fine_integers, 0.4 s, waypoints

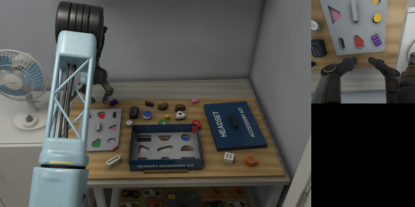R 845 -113 86, 0 0 -100, 34 94 0, 30, tips 0 -28 176, 30 125 156, 0 25 178, -30 125 157. Base. Camera -302 -151 943, 77 -15 -63, -22 -98 -3
84469,-11256,8585,-5370,-30943,-50,2966,0,-2760,17591,3034,12505,15646,0,2536,17839,-3034,12452,15720,0,0,0

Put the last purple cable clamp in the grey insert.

87905,-17379,8438,-14153,-28060,-51,2955,0,-2792,17568,3034,12584,15568,0,2527,17861,-3034,12454,15743,6,0,4
